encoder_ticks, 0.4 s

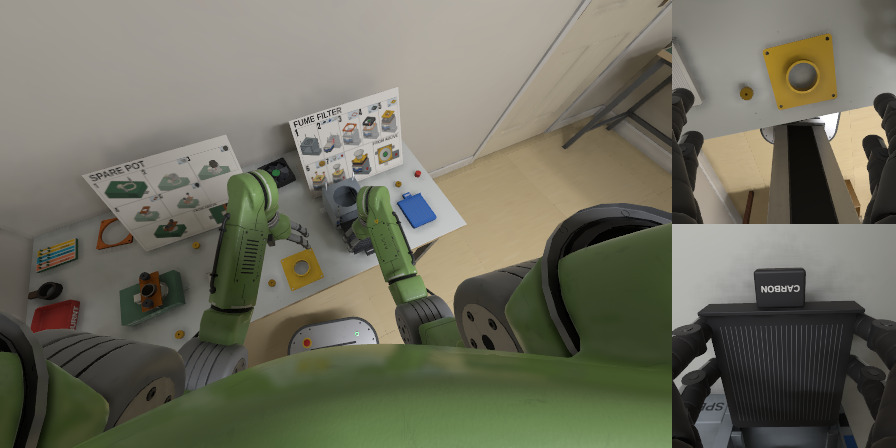R joints -6 -22 42 75 141 116 42, 414 -163 47, 0 0 -100, -26 97 0, 96, tips 18 -57 148, 18 55 147, -18 54 147, -18 -57 147. L joints -18 -47 86 71 124 142 -127, 375 99 207, 0 0 -100, 0 -100 0, 126, tips 18 74 147, 18 -74 147, -18 -74 147, -18 74 147. Torso joints 804. Base. Camera 93 -11 850, 44 -7 -89, -17 -99 0
1981,1795,2527,2901,3655,3370,2527,96,18,-57,148,18,55,147,-18,54,147,-18,-57,147,1839,1513,3029,2854,3464,3666,601,126,18,74,147,18,-74,147,-18,-74,147,-18,74,147,804,0,0,2048

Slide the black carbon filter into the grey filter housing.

1974,1861,2511,2850,3658,3366,2537,81,18,-22,145,18,1,136,-18,1,137,-18,-1,136,1839,1513,3029,2854,3464,3666,601,126,18,74,147,18,-74,147,-18,-74,147,-18,74,147,804,0,0,2048
